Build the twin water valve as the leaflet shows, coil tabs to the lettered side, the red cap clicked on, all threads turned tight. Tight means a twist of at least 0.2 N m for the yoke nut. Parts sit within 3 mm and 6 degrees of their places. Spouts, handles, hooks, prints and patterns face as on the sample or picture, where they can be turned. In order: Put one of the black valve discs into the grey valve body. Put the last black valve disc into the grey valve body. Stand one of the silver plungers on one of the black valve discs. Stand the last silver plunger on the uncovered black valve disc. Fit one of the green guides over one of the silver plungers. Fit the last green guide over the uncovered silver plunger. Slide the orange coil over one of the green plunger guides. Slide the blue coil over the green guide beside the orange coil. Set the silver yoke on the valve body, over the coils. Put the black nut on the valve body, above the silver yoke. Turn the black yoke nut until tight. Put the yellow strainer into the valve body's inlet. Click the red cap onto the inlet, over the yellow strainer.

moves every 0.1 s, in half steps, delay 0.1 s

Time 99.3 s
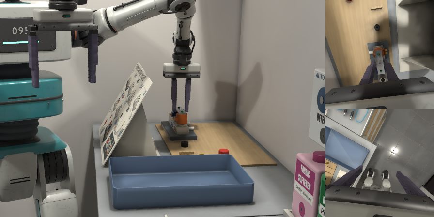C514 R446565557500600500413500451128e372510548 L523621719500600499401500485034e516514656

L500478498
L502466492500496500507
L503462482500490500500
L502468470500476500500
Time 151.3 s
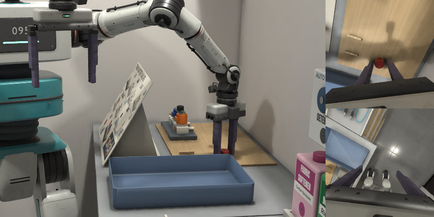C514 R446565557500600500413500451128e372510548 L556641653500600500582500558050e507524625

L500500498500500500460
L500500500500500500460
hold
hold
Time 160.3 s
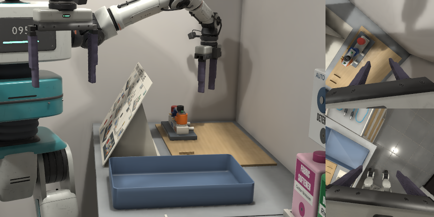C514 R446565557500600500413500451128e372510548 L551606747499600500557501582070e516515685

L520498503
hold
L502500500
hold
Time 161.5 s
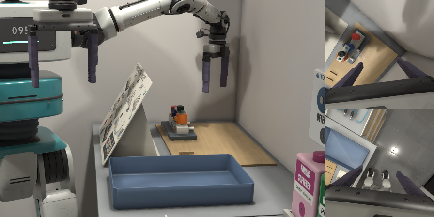C514 R446565557500600500413500451128e372510548 L557605747500600500557500582128e517518687

hold
hold
hold
hold
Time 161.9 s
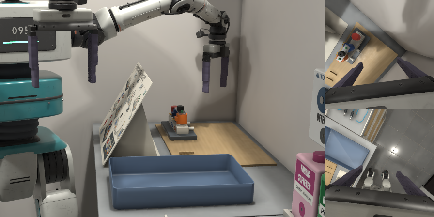C514 R446565557500600500413500451128e372510548 L557605747500600500557500582128e517518687

hold
hold
hold
hold
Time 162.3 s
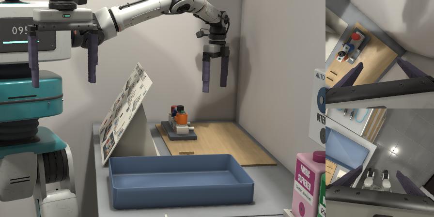C514 R446565557500600500413500451128e372510548 L557605747500600500557500582128e517518687

done
